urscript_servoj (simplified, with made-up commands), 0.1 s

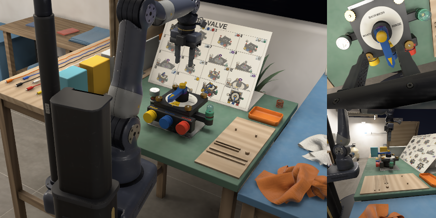R joints 11 20 73 0 87 3, 480 -84 267, 0 0 -100, -25 -97 0, 47. Torso joints 479. Base. Camera -966 -470 870, 84 27 -48, 32 -95 4
servoj([0.1991, 0.3421, 1.2779, 0.0008, 1.5206, 0.0515])
rq_move(146)
set_torso([0.479])
set_base([0.000, 0.000, 0.0000])

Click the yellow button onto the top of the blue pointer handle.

servoj([0.2008, 0.3386, 1.2476, 0.0008, 1.5563, 0.0498])
